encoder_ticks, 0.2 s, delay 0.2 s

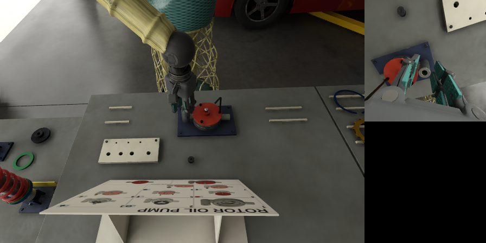R joints 136 42 25 112 -65 -54 101, 683 -318 109, -1 0 -100, -86 -52 1, 38. Torso joints 666. Base. Camera 1091 -475 632, -55 20 -81, 42 91 -6
3593,2524,2330,3320,1309,1439,3196,38,666,0,0,2048

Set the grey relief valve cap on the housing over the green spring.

3525,2515,2377,3201,1337,1403,3053,38,667,0,0,2048
